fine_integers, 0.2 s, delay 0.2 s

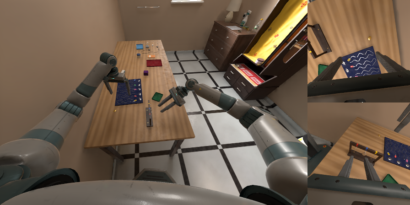R 570 -15 132, -23 69 -68, 92 39 9, 40. L 658 298 174, 0 0 -100, 0 100 0, 128. Camera 133 6 729, 63 5 -78, 7 -100 0
56988,-1522,13156,-12970,-20519,-6689,4038,65812,29845,17378,-3,-31397,2,12800

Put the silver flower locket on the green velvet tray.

57944,1517,10553,-14682,-17725,-7655,4038,65800,29833,17380,-3,-31405,1,12800
